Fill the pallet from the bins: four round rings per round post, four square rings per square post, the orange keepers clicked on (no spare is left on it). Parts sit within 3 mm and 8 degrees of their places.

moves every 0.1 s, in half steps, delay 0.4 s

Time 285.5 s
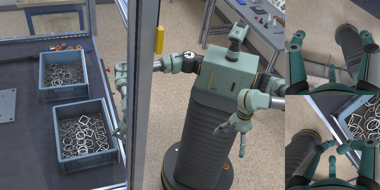C543 R488806494485599502431488571010t500500647i517510608m483509609e483747563 L607746449500600500407500537142t500582647i571459647m429459647e676701461

R495506546510462513500
R495506546509460514500
R494504548509460514500
R494504548509460514500
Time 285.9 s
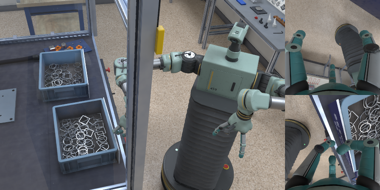C543 R486808503476597503416478550010t500500647i517510608m483509609e482746570 L607746449500600500407500537142t500582647i571459647m429459647e676701461

R495506546510462513500
R495506546510462513500
R490506543510462513500
R487506540508462513500
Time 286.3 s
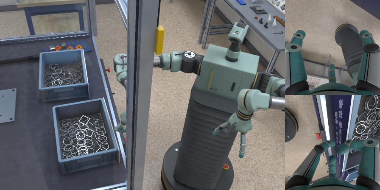C543 R484809512465594501409466523010t500500647i517510608m483509609e481745578 L607746449500600500407500537142t500582647i571459647m429459647e676701461

R478510539505466514500
R470512540502470511500
R461514535500474510500
R457514530498476509500
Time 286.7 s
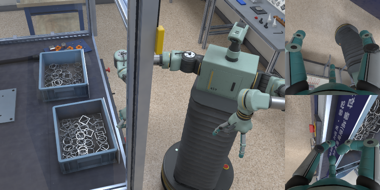C543 R482811519459591498409459500010t500500647i517510608m483509609e481745586 L607746449500600500407500537142t500582647i571459647m429459647e676701461

R465510519497484508500
R476504509499490504500
R484500501
R487496498
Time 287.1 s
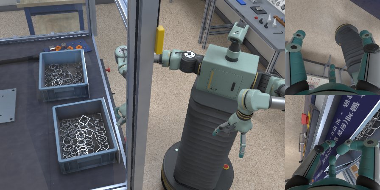C543 R476814526453588491414452482010t500500647i517510608m483509609e482746598 L607746449500600500407500537142t500582647i571459647m429459647e676701461

R490496497
R490496497
R487496498
R487496498t500500499
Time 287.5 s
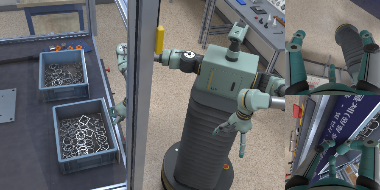C543 R470815527452587487416450477010t500500647i517510608m483509609e483746601 L607746449500600500407500537142t500582647i571459647m429459647e676701461

hold
R490500497t500503498
R491500498t500505498
Rt500505498
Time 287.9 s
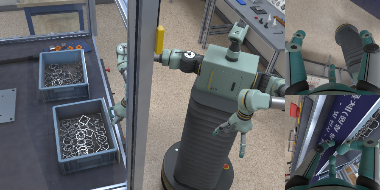C543 R469815527452587487416451477011t500498648i517510608m483509609e483746601 L608746449500600500407500537142t500582647i571459647m429459647e676701461

hold
Rt500506497
Rt500507497
Rt500508497
hold
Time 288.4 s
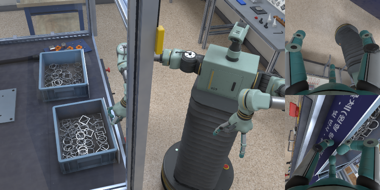C543 R469815527453587488416451477011t500497648i517510608m483509609e483746601 L608746449500600500407500537142t500582647i571459647m429459647e675701461

Rt500509496
Rt500509495
Rt500510495
R487500498
R485498496t500510495
R493498500t500511494
R503496502499502502500
R514496505498502499500t500512494
R520488507500502497500
R520466510500512493500t500508495
R514444511501526488500t500506496
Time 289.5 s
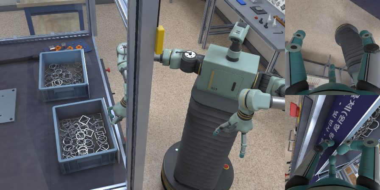C543 R469815527453587488416451477010t500499647i517510608m483509609e483746601 L608746449500600500407500537142t500582647i571459647m429459647e675701461

R505432514502536484500t500496502
R495434514502540484500t500492505
R482448517499540484500t500491505
R471466518495540486500
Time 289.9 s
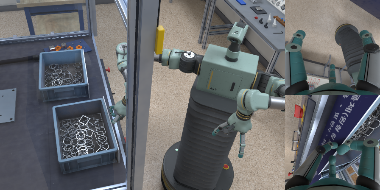C543 R471810528456589491412455483016t500509642i517510608m483509609e483745601 L607746449500600500407500537142t500582647i571459647m429459647e676701461

R460482523492542487500
R453488522490542490500
R449492524490542490500
R449494524490542490500
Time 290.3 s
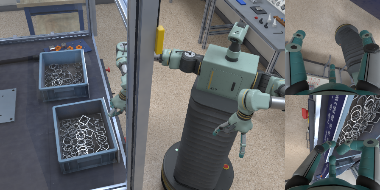C543 R468800532465594501407465510010t500501647i517510608m483509609e483743601 L607746449500600500407500537142t500582647i571459647m429459647e676701461

R449496524490542490500
R449498524490542490500
R446496524490542490500
R446496524490542490500
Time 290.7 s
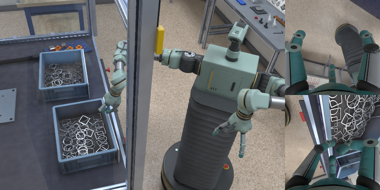C543 R459800536472596504410473534010t500500647i517510608m483509609e483743604 L607746449500600500407500537142t500582647i571459647m429459647e676701461

R448496526490542490500
R448496526490540490500
R448496526490540490500
R446496524490542490500
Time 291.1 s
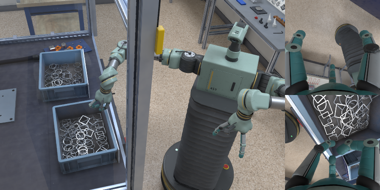C543 R449800540480598504422482559010t500500647i517510608m483509609e484743605 L607746449500600500407500537142t500582647i571459647m429459647e676701461

R446496524490542490500
R448496526490542490500
R449496524489542492500
R449496524489542492500
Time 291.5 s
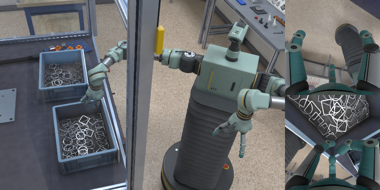C543 R439800544488599502439491579010t500500647i517510608m483509609e483743604 L607746449500600500407500537142t500582647i571459647m429459647e676701461

R448496526490540490500
R451498525492540491500
R457506523492538491500
R465516519493534492500
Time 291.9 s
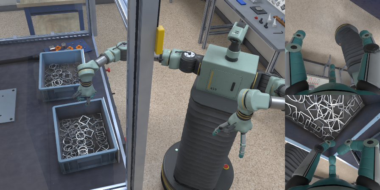C543 R429800549495600497463501593010t500500647i517510608m483509609e483743600 L607746449500600500407500537142t500582647i571459647m429459647e676701461

R476532515495522496500
R486546509
R495552506e497516480
R502546504e496512482
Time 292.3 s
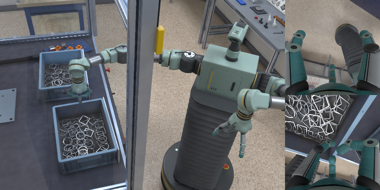C543 R419802553501600492490508599010t500500647i517510608m483509609e481743592 L607746449500600500407500537142t500582647i571459647m429459647e676701461

R503528502
hold
hold
hold
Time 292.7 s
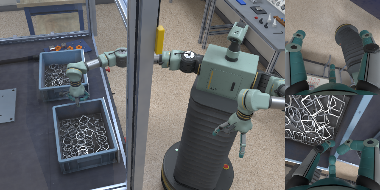C543 R418811554501600492492508599010t500500647i517510608m483509609e481746589 L607746449500600500407500537142t500582647i571459647m429459647e676701460

hold
hold
hold
R506496502
hold
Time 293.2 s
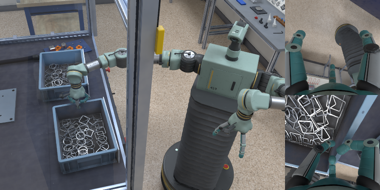C543 R418813554501600491492509599010t500500647i517510608m483509609e481746589 L607746449500600500407500537142t500582647i571459647m429459647e676701460

R506494502
hold
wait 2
R502496507e498510493
R500496513e501510496
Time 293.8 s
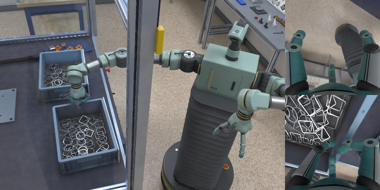C543 R418813554500600491492509599010t500500647i517510608m483509609e481746590 L607746449500600500407500537142t500582647i571459647m429459647e676701460

R500498520e500512497
R499494522
R499496522
R500496520
R499498522500500500500
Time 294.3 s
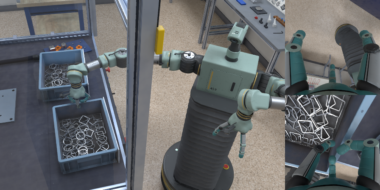C543 R417813555500600491491509599010t500500647i517510608m483509609e481747591 L607747449500600500407500537142t500582647i571459647m429459647e676702461

R496498525
R497500528t500505497
R496500525t500507496
R499500514
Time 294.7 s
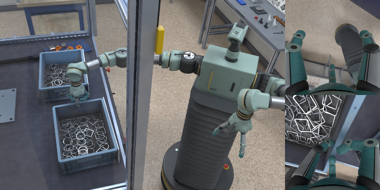C543 R417812558501600491491509599012t500497648i517510608m483509609e481747592 L607746449500600500407500537142t500582647i571459647m429459647e676701461

R503496500t500513494
R505482494t500515493
R507462490t500515493
R515436496502504501500t500513493
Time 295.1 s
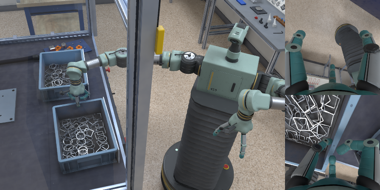C543 R416812560501600490491510599016t500490651i517510608m483509609e481747592 L608747449500600500407500537142t500582647i571459647m429459647e676701461

R529420502502508501500t500513493
R550424508502520501500t500504498
R566442512503532500500t500496503
R578458519504540498500t500493504
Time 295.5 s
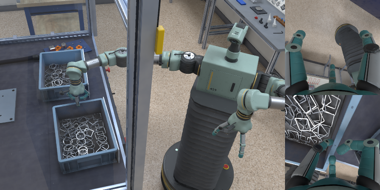C543 R417809558501600491491509599011t500498648i517510608m483509609e482745593 L607746449500600500407500537142t500582647i571459647m429459647e676701461

R583466523502542497500t500494503
R585466524501542498500
R585468524501540498500
R577470521501536498500
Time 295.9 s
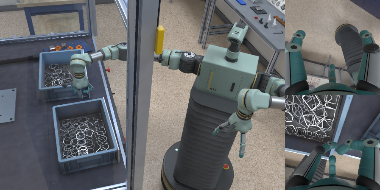C543 R426796560499600492506508600013t500505645i517510608m483509609e484743607 L607746449500600500407500537142t500582647i571459647m429459647e676701461

R564474518502530497500
R539482512501518498500
R516492505501508498500
hold
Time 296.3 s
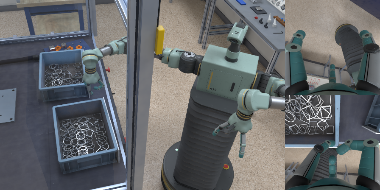C543 R441791564497600494532506595010t500500647i517510608m483509609e490744621 L607746449500600500407500537142t500582647i571459647m429459647e676701461

hold
hold
hold
hold
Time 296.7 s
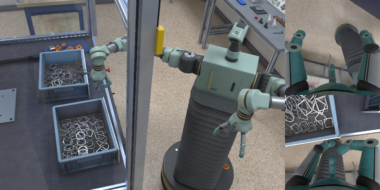C543 R447788566497600495542505590010t500500647i517510608m483509609e491744623 L607746449500600500407500537142t500582647i571459647m429459647e676701461

B499499500
B498494500
B495488500
B492481500
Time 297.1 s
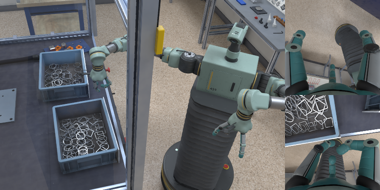C543 R447788566498600495542505590010t500500647i517510608m483509609e491744623 L607747449500600500407500537142t500582647i571459647m429459647e676701461

B489475500
B487469501
B484464501
B482458501
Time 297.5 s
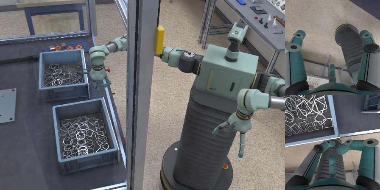C543 R444788569498600496542505590010t500500647i517510608m483509609e487744627 L604747452500600501407500537142t500582647i571459647m429459647e672701464

B480453500
B478449500
R500498503 B476446501
B475442501
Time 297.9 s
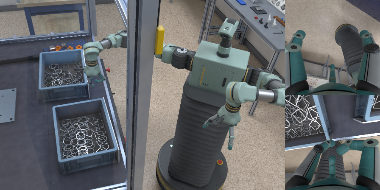C543 R432788580498600495542505591010t500500647i517510608m483509609e476744638 L593746464500600500407500536142t500582647i571459647m429459647e661701476

B474439501
B473437501
B472436501
B472436500
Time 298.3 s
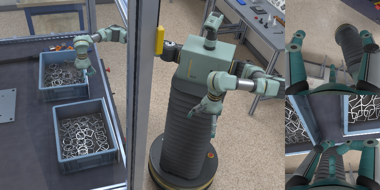C543 R417788595498600495542505591010t500500647i517510608m483509609e458744655 L578747479500600500407500536142t500582647i571459647m429459647e643701493

B472436500
B472436501
B473437501
B474440501
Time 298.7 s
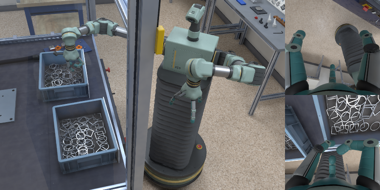C543 R393788618498600495542505591010t500500647i517510608m483509609e437744676 L554746502500600500407500536142t500582647i571459647m429459647e623701514

B475443500
B476446501
B478449501
B480453501
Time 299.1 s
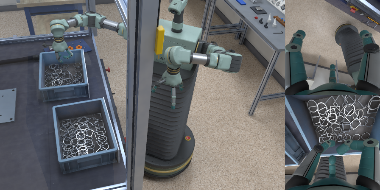C543 R375788636498600495542505591010t500500647i517510608m483509609e417744696 L537746520500600500407500536142t500582647i571459647m429459647e603701535

B482458500
B484464500
B487469500
B490475501
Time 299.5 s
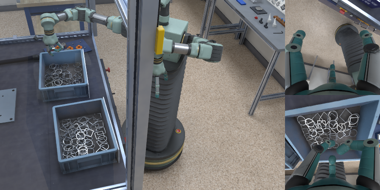C543 R358788652498600495541505591010t500500647i517510608m483509609e399743712 L519746538500600500407500536142t500582647i571459647m429459647e586702551

B492482501
B495488500
B497494500
hold
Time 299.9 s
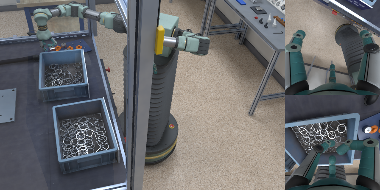C543 R346788664498600495541505591010t500500647i517510608m483509609e389743722 L508746549500600500407500536142t500582647i571459647m429459647e576702562

hold
hold
hold
hold
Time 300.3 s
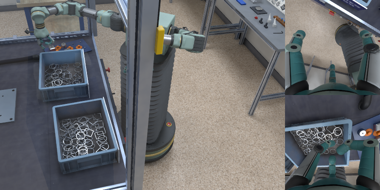C543 R343788667498600495541505591010t500500647i517510608m483509609e386743725 L505747552500600500406500535142t500582647i571459647m429459647e573702564

Rt500498501i500500502m500501502
Rt500481506i506503517m495504516
Rt500452508i524514535m476514535
Rt500432502i545526535m455526535
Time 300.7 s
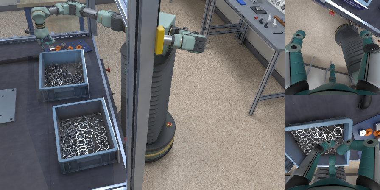C543 R343788666498600495541505591010t500500647i517510608m483509609e386744725 L505747552500600500407500535142t500582647i571459647m429459647e573701564

Rt500440495i548527521m452527521
hold
Rt500483494
Ri504503499m496503499
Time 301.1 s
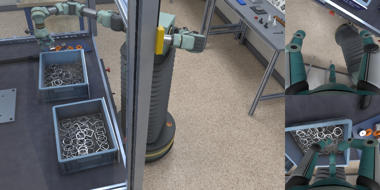C543 R343788667498600495541505591071t500456655i538522642m462522642e386744725 L505746552500600500406500535142t500582647i571459647m429459647e573701564

hold
R504496508t500506500i494497500m505497500 L504498501
R505498529500498500500t500513500i490494500m510494500
R505500559500496500500
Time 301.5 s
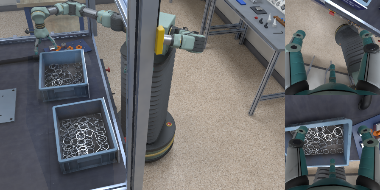C543 R343788667498600495541505591142t500420648i570540647m430540647e386744725 L505746552500600500406500535142t500582647i571459647m429459647e573701564

R507502590503492500500t500509499i492495499m508495499
R508504612503490500500t500506499i491495499m509495499
R510504623503490500500t500505500i492495500m508495500e544502568
R510504623503490500500t500505500i496498500m504498500
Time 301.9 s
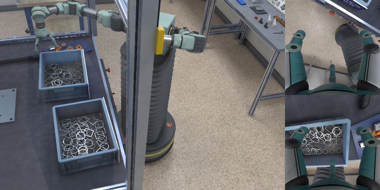C543 R344789671498600495540505591126t500430647i562536647m438536647e388744728 L505747552500600500406500535142t500582647i571459647m429459647e573701564

R510506623504490498500t500498500i497498500m503498500
R508506622504490498500t500507501i484491500m516491500
R510504623504490498500t500502500i499500500m501499500e550490550
R508502614503490500500t500505500i496498500m504498500e541496541
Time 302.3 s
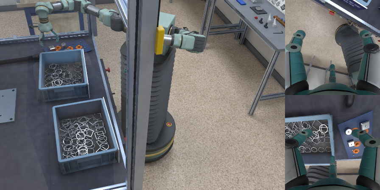C543 R345790696499600497533503594108t500437647i553531647m447531647e397743741 L505746552500600500406500535142t500582647i571459647m429459647e573701564

R509502594503492500500t500500499i507504500m493504500
R506500565
R503502535
hold
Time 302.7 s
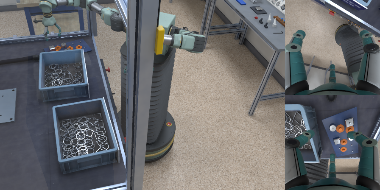C543 R346792715500600499528501596097t500440647i547527647m453527647e407742751 L505747552500600500406500535142t500582647i571459647m429459647e573702564

hold
hold
hold
hold
